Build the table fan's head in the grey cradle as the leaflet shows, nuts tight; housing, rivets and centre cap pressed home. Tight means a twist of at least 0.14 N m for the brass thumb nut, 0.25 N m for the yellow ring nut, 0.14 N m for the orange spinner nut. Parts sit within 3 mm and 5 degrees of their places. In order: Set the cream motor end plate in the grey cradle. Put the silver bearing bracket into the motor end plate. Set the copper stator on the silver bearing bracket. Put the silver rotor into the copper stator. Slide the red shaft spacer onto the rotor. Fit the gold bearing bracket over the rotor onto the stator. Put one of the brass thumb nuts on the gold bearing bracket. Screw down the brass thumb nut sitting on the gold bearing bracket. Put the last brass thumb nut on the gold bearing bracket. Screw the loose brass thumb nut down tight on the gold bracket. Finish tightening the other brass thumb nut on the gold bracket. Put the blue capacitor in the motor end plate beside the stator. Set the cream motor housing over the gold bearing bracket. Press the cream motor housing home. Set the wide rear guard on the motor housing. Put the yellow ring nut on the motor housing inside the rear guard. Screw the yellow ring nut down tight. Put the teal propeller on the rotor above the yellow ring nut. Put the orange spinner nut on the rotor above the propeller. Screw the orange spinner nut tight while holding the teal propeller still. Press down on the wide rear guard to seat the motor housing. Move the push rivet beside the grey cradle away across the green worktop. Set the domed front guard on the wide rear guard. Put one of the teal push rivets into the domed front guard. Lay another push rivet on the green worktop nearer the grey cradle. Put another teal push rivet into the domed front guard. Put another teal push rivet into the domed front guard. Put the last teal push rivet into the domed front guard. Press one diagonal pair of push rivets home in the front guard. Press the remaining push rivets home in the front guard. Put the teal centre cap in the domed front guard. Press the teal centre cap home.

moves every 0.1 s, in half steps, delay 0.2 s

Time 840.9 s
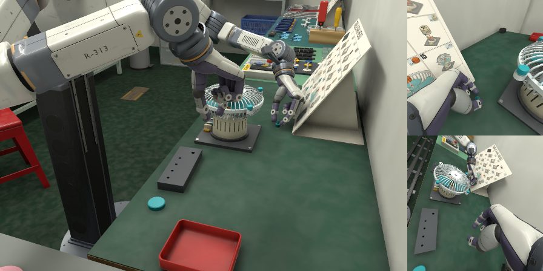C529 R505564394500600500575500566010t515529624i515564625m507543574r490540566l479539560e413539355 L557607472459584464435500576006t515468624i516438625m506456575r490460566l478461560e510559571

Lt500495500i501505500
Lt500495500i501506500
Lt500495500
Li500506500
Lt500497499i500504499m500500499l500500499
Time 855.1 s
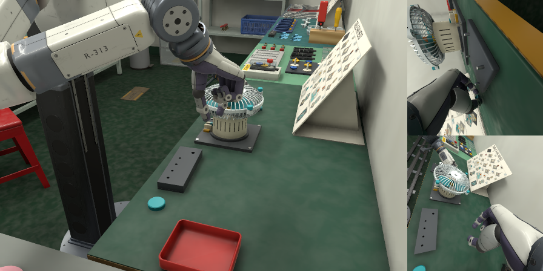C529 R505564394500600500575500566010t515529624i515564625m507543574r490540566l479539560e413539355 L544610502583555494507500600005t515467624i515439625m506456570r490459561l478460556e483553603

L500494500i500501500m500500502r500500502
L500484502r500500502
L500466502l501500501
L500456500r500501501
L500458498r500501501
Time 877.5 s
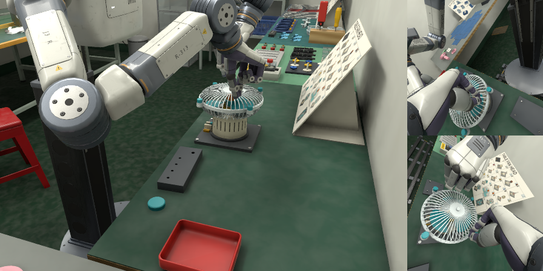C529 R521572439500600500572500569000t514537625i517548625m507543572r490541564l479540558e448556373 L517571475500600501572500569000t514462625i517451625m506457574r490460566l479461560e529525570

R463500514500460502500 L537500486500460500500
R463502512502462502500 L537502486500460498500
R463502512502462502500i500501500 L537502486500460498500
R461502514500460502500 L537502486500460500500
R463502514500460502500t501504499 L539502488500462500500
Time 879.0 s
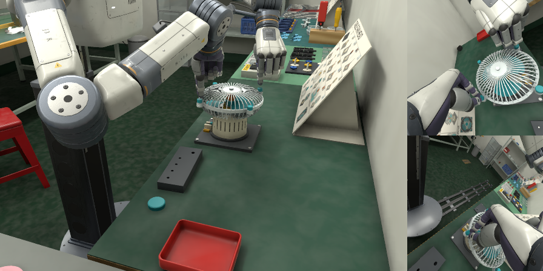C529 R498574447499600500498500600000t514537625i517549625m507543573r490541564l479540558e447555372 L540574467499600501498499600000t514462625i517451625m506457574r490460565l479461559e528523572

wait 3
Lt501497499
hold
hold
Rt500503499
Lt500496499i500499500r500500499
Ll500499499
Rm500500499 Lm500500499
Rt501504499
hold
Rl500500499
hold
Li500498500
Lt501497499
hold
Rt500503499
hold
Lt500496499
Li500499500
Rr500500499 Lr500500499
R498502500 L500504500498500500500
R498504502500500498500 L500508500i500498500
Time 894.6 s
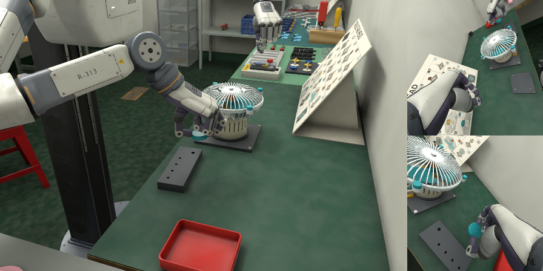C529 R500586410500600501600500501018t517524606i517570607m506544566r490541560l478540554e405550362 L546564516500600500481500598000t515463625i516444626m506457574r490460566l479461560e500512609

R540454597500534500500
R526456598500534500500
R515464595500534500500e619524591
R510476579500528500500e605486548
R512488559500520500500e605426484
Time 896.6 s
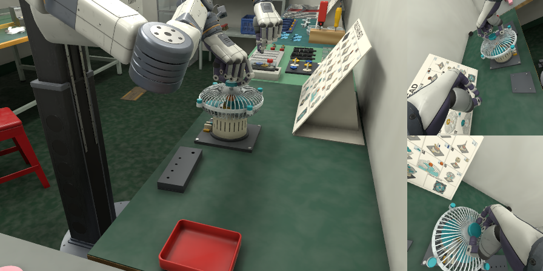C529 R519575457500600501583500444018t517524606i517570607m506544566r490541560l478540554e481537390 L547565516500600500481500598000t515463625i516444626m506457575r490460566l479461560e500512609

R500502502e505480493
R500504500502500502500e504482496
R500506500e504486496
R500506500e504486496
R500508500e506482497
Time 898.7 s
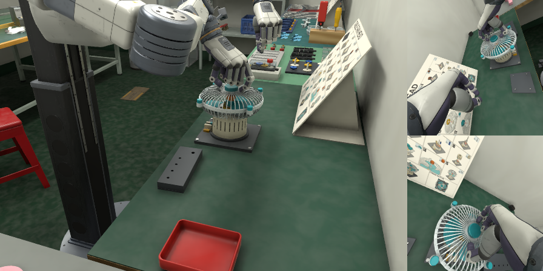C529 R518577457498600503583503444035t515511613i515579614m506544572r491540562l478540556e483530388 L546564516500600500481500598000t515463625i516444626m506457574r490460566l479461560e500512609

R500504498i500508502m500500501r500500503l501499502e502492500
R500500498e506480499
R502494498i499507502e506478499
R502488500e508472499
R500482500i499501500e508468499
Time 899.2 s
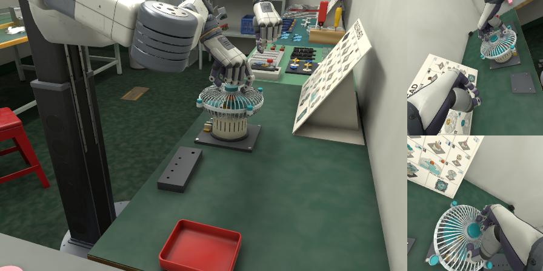C529 R518576457498600503583503444039t515510614i516584615m506544574r491540565l479539559e484528388 L546564516500600500481500598000t515463625i516444626m506457574r490460566l479461560e500512609

R498484500i500496499e506474499
hold
Ri500496499
R502500500
Ri500499500
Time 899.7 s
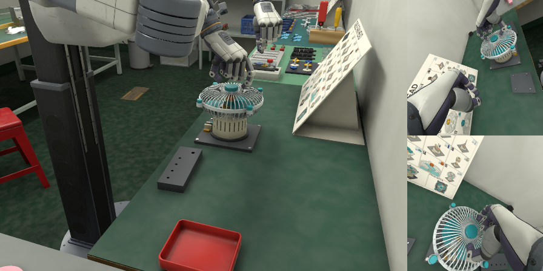C529 R518573457498600504583504444039t515510614i515585615m506544574r491540566l479539559e485522388 L547564516500600500481500598000t515463625i516444626m506457574r490460566l479461560e500512609

hold
hold
Rt501504495i501495493
Rt501505493
Rt501505494i501496494
Rt501504497i501496498
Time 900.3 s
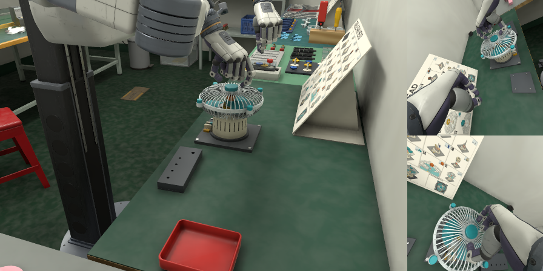C529 R518573457498600504583504444034t515513611i515580612m506544574r491540566l479539559e486522388 L547564516500600500481500598000t515463625i516444626m506457574r490460566l479461560e500512609

Rt501505499i501496500
Rt501505499i501495499
Rt500504500i500495500
Rt500503500i500495500
Rt500502500i500495500
Rt501502500i501495500
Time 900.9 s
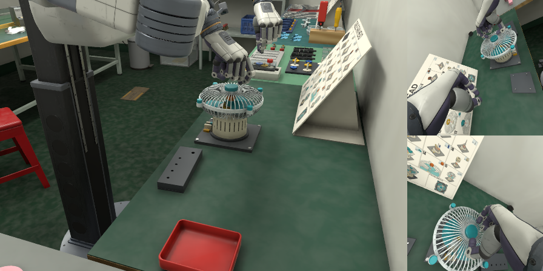C529 R518573457498600504583504444023t517520606i517573607m506544574r491540566l479539559e486522388 L547564516500600500481500598000t515463625i516444626m506457574r490460566l479461560e500512609

Ri501495500
Rt501504500i501495500
Ri500495500
Rt500504500i500495500
Rt500504500i500495500
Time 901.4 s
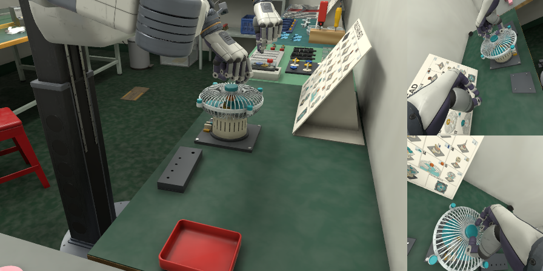C529 R518573457498600504583504444016t517524607i518565608m506544574r491540566l479539559e486522388 L547564516500600500481500598000t515463625i516444626m506457575r490460566l479461560e500512609

Rt500504500i501495500
Rt500504500
Rt500504500i500497500
Rt500504500
Rt500504500
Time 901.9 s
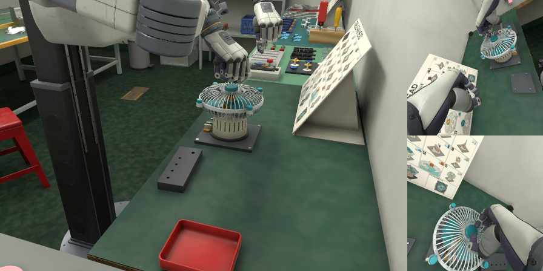C529 R518573457498600504583504444006t517530607i519558608m506544574r491540566l479539559e486522388 L547564516500600500481500598000t515463625i516444626m506457574r490460566l479461560e500512609

Rt500504500
Rt500501499
Ri500498499m500500499r499500499l500500499
Rt500500499i500499500m499500500r499500500l500499500
Ri500499499m500500499r500500499l500500499
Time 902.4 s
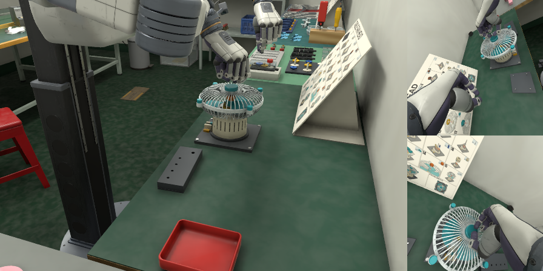C529 R518573457498600504583504444000t517535606i518556608m506544574r490540566l479539559e486522388 L547564516500600500481500598000t515463625i516444626m506457574r490460566l479461560e500512609

R500504498496500498500t500501500m500500498r500500499l500500499e504492504
R502508498494500497500t500502500i500501500m500500501r500500501l500500501e509482507
R502510500493500495500e511478509
R500512500e507486505
Re502494500
hold
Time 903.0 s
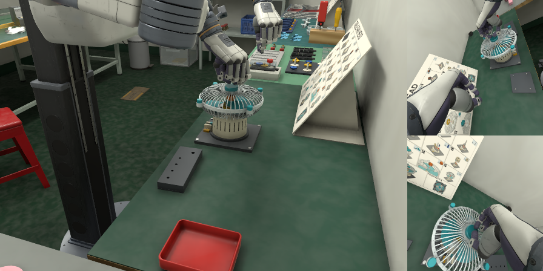C529 R519575457500600500583500444000t517537606i519557608m506543574r490540566l478539560e487519389 L547565516500600500481500598000t515463625i516444626m506457574r490460566l479461560e500512609

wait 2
L500500500
R500504500
R500510500
R500514500
R500516500t500500501
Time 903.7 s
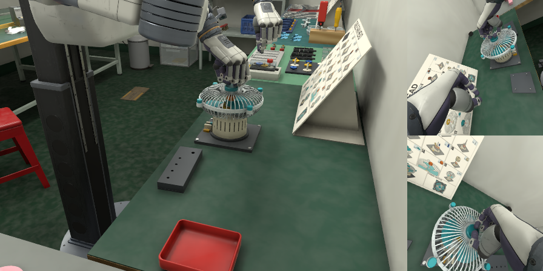C529 R519576457500600500583500444000t517537606i519557608m506543574r490540566l478539560e487518389 L547564516500600500481500598000t515463625i516444626m506457574r490460566l479461560e500512609

Rt501500500i500499500m500500499r500500499l501500499
Rm500500497r500500498l501500498
Rr500500497
R498514500t500500501m500500497l500500498
hold
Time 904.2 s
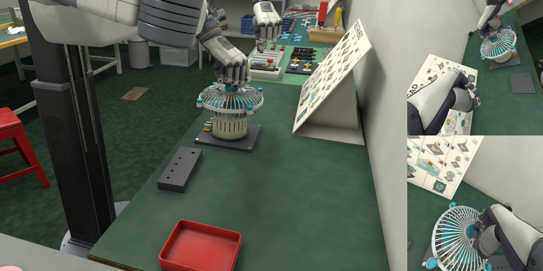C529 R519577457501600500582499443000t518537605i519556606m506543574r490540565l479539559e487519389 L546564516501600500481500598000t515463625i516444626m506457574r490460566l479461560e500512609

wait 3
R498516500
hold
hold
R498512500t500500501r500501499l500501499
R498506500t500498501i499502501m500500501r500501500l500501500
R498494500t499488503i498513502m500500502r500500502l500500502e504482504
R498480498t499483502i498518502r500500502e508454503
R499466490500494500500t499484501i498517501m500500502r500500502
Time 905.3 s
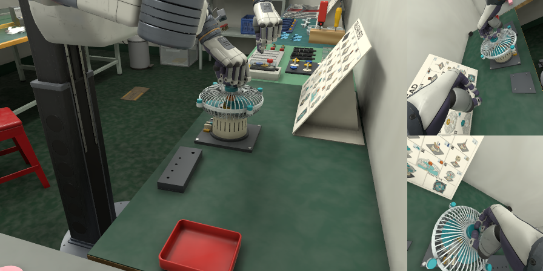C529 R519577457501600500583499444000t518537605i519556606m506544571r490541563l478540557e487519389 L547564516500600500481500598000t515463625i516444626m506457574r490460566l479461560e500512609

R496462480500486500500i499508500m500500502r500500502
R490472461500476502500
R489484447500468502500
R486492437500464500500
R486494435500462500500
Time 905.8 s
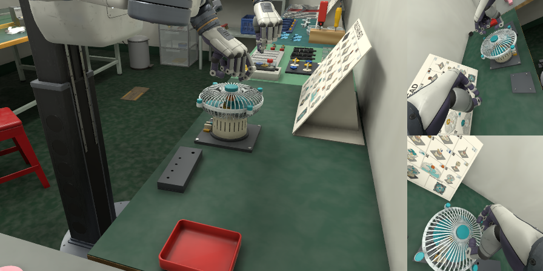C529 R517570451500600500589500454025t517519607i516575608m506543574r490540566l478539559e484510383 L547564516500600500481500598000t515463625i516444626m506457574r490460566l479461560e500512609

R486494435500462500500
R486494435500462500500
R486494435502460500500
R486496435502460502500
R486496435500462502500
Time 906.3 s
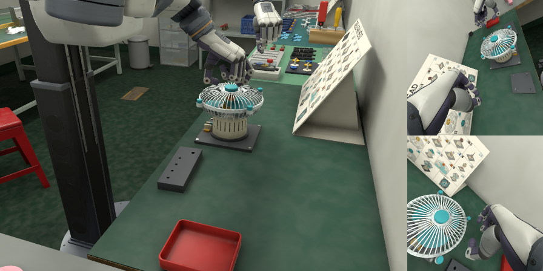C529 R514568435500600500599500486025t517519607i516575608m506543574r490540566l478539559e463506363 L547564516500600500481500598000t515463625i516444626m506457574r490460566l479461560e500512609

R486494435500462500500
R486496435500462500500
R486496435500460502500
R484496435500460502500
R486494435500460500500
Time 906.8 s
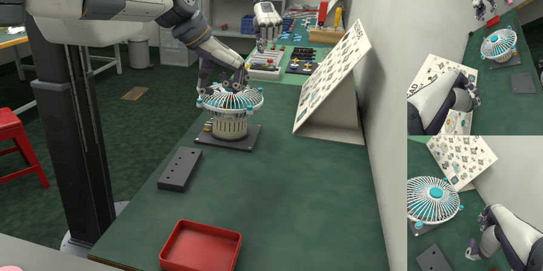C529 R510567418499600500598501520025t517519607i516575608m506543574r490540566l478539559e436504351 L547564516500600500481500598000t515463625i516444626m506457574r490460566l479461560e500512609

R486496435500462500500
R486494435500462500500
R486494439500462500500
R489496445500464500500
R492498459500472502500
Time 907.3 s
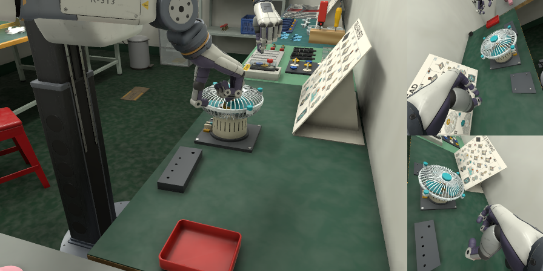C529 R506565402499600500586501552025t517519607i516575608m506543574r490540566l478539559e418503348 L547564516500600500481500598000t515463625i516444626m506457574r490460566l479461560e500512609

R493498473500482500500
R497498486
hold
hold
hold
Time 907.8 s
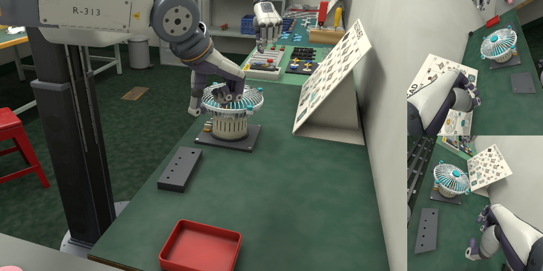C529 R505564394499600500575501566025t517519607i516575608m506543574r490540566l478539559e413504348 L547564516500600500481500598000t515463625i516444626m506457574r490460566l479461560e500512609

Lt500511500i499489500
Lt500518500i499482500
hold
hold
hold
hold
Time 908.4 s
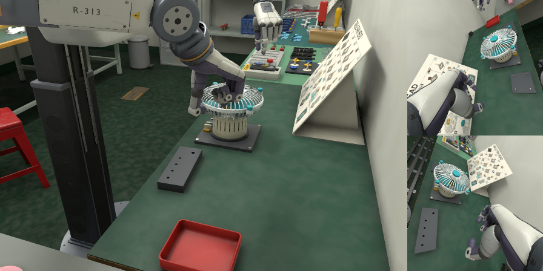C529 R505564394499600500575501566025t517519607i516575608m506543574r490540566l478539559e413504348 L547564516500600500481500598022t515479625i515427626m506457575r490460566l479461560e500512609

hold
hold
hold
hold
hold
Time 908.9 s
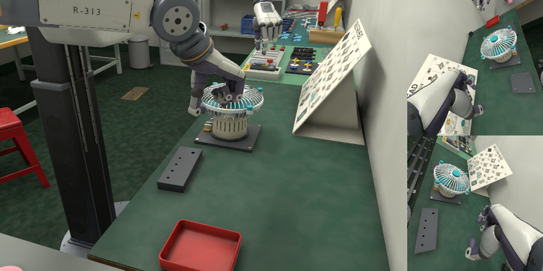C529 R505564394499600500575501566025t517519607i516575608m506543574r490540566l478539559e413504348 L547564516500600500481500598024t515481625i515426626m506457575r490460566l479461560e500512609

hold
hold
hold
hold
hold
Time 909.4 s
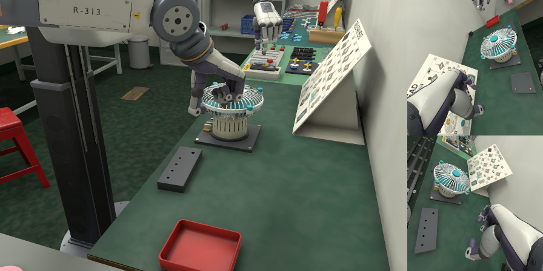C529 R505564394499600500575501566025t517519607i516575608m506543574r490540566l478539559e413504348 L547564516500600500481500598024t515481625i515426626m506457575r490460566l479461560e500512609

done
